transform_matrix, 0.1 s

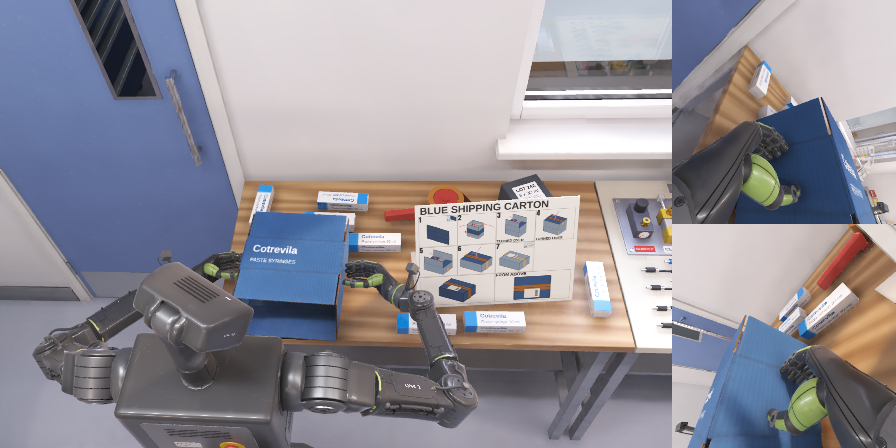R 481 -226 931, 4 100 -1, 93 -4 -38, 52, tips 14 13 124, 21 81 125, 4 79 125, -13 80 122, -27 82 109. L 496 70 937, -3 -100 0, -93 3 38, 50, tips 14 -14 124, 21 -79 125, 4 -78 124, -13 -80 122, -28 -82 109. Base. Camera -437 -349 2331, 61 10 -79, 7 -100 -7
right matrix: 0.376 0.926 0.035 0.481 -0.006 -0.036 0.999 -0.226 0.926 -0.376 -0.008 0.931; gripper: 0.052; thumb: 0.014 0.013 0.124; index: 0.021 0.081 0.125; middle: 0.004 0.079 0.125; ring: -0.013 0.080 0.122; little: -0.027 0.082 0.109
left matrix: 0.377 -0.926 -0.027 0.496 -0.007 0.026 -1.000 0.070 0.926 0.377 0.004 0.937; gripper: 0.050; thumb: 0.014 -0.014 0.124; index: 0.021 -0.079 0.125; middle: 0.004 -0.078 0.124; ring: -0.013 -0.080 0.122; little: -0.028 -0.082 0.109
base: 0.000 0.000 0.000

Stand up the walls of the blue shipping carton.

right matrix: 0.486 0.873 0.026 0.478 -0.008 -0.025 1.000 -0.205 0.874 -0.486 -0.005 0.951; gripper: 0.032; thumb: 0.015 0.027 0.123; index: 0.021 0.073 0.124; middle: 0.004 0.075 0.124
left matrix: 0.485 -0.874 -0.034 0.492 -0.005 0.036 -0.999 0.076 0.875 0.484 0.013 0.959; gripper: 0.051; thumb: 0.015 -0.014 0.125; index: 0.021 -0.080 0.125; middle: 0.004 -0.080 0.126; ring: -0.012 -0.080 0.122; little: -0.027 -0.082 0.109
